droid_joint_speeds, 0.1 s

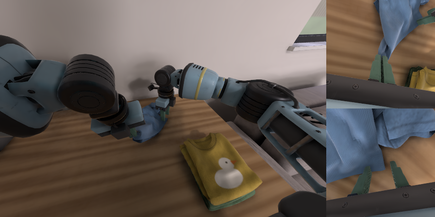R joints 127 22 -88 70 90 -92 -3, 640 -146 791, 0 0 -100, 77 -64 0, 42. L joints 147 22 -94 112 93 -77 91, 484 11 888, 27 -16 -95, -2 -99 15, 2. Torso joints 252. Base. Head -16 38. Camera 243 -23 1164, 76 -21 -62, -27 -96 0

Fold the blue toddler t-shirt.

[-0.07, -0.01, -0.01, 0.00, -0.05, 0.06, 0.01, 0.62, 0.00, 0.01, 0.00, 0.00, 0.00, 0.00, 0.00, 0.99, 0.000, 0.000, 0.000, 0.00, 0.00, 0.00]
